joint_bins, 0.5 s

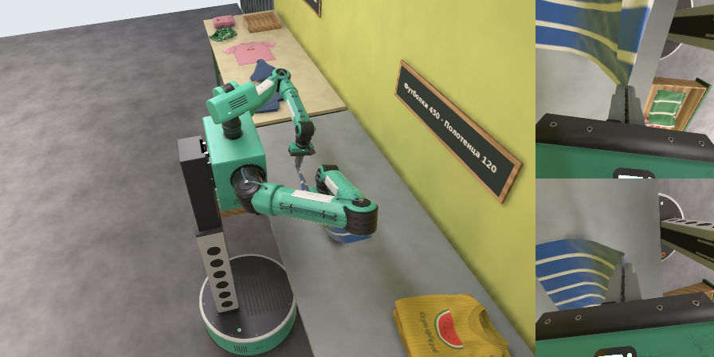R joints 105 43 -117 134 -83 71 -5, 357 -165 1057, -19 0 -98, -98 0 19, 3. L joints 93 44 -104 134 94 -80 -2, 359 148 1059, -18 -1 -98, -98 0 18, 3. Torso joints 759. Base. Camera -40 -1236 2297, 13 73 -68, 97 -23 -6

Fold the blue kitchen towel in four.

118 126 122 134 114 123 140 0 119 126 121 134 116 132 136 0 128 128 128 128
